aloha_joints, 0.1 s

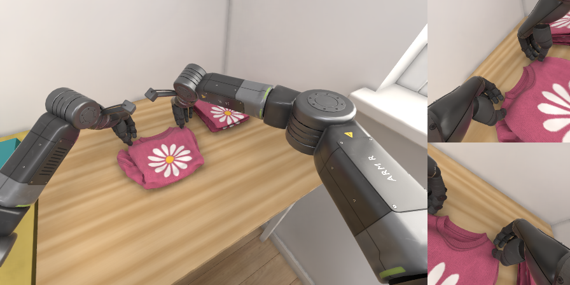R joints 98 9 -94 58 -109 58 -137, 684 -2 32, -9 2 -100, 97 22 -8, 8, tips 15 35 124, 21 59 126, 4 59 125, -13 58 121, -28 60 109. L joints 63 28 -39 91 40 -83 34, 626 160 38, -4 -12 -99, -100 9 3, 18, tips 15 -30 125, 21 -63 125, 4 -63 125, -12 -63 121, -28 -65 110. Torso joints 179. Base. Camera 165 -15 479, 67 -15 -73, -18 -98 3
[1.102, 0.496, -0.680, 1.589, 0.707, -1.457, 0.589, 0.19, 0.015, -0.030, 0.125, 0.021, -0.063, 0.125, 0.004, -0.063, 0.125, -0.012, -0.063, 0.121, -0.028, -0.065, 0.110, 1.715, 0.166, -1.645, 1.011, -1.895, 1.021, -2.391, 0.09, 0.015, 0.035, 0.124, 0.021, 0.059, 0.126, 0.004, 0.059, 0.125, -0.013, 0.058, 0.121, -0.028, 0.060, 0.109, 0.179, 0.000, 0.000, 0.000]

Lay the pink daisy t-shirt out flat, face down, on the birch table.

[1.089, 0.509, -0.669, 1.617, 0.703, -1.428, 0.584, 0.33, 0.015, -0.023, 0.124, 0.021, -0.070, 0.125, 0.004, -0.070, 0.125, -0.012, -0.069, 0.121, -0.028, -0.072, 0.110, 1.721, 0.151, -1.652, 0.999, -1.907, 1.021, -2.387, 0.29, 0.015, 0.025, 0.124, 0.021, 0.069, 0.125, 0.004, 0.069, 0.125, -0.013, 0.068, 0.121, -0.028, 0.071, 0.109, 0.179, 0.000, 0.000, 0.000]
